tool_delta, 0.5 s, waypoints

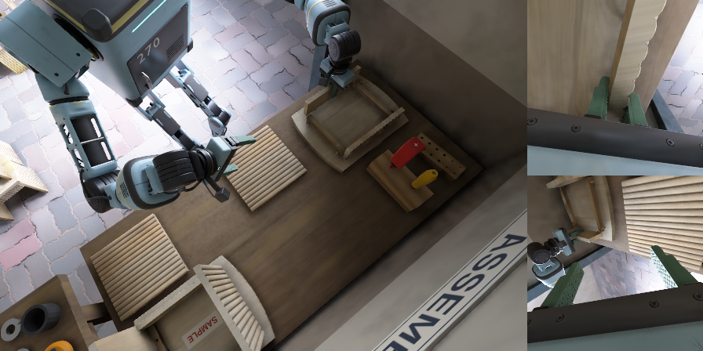R -97 632 285, 53 71 47, -53 71 -46, 92. L 196 817 607, 0 100 -1, -60 1 80, 17. Base. Camera 880, -6 94 33, 100 6 0

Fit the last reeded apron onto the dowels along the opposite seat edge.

R500500500 L499499507501501500483
